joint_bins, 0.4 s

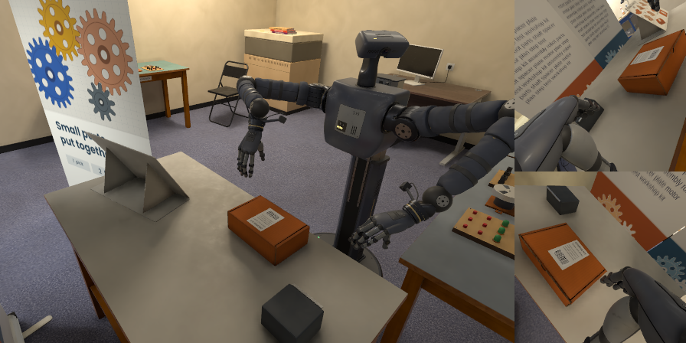R joints 97 46 -95 112 77 -65 49, 517 -118 1002, -16 2 -99, 91 38 -14, 96, tips 15 -12 123, 21 104 125, 4 107 125, -12 107 121, -27 101 104. L joints -19 117 -20 116 65 13 31, 477 370 943, 26 -15 -95, -82 48 -30, 96, tips 15 12 123, 21 -106 124, 4 -106 125, -13 -107 122, -27 -103 103. Torso joints 684. Base. Camera 1182 673 1559, -57 -66 -49, -77 63 3

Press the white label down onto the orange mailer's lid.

done
